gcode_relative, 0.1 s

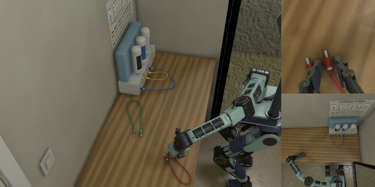R 424 493 29, 21 -32 -92, -85 -53 0, 30. Base. Camera 265 1442 1472, 23 -67 -71, -96 -26 -6

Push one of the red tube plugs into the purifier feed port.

G91 G1 X-0.8 Y0.1 Z-2.3 A-0.1 B0.0 C-0.1 S0.0
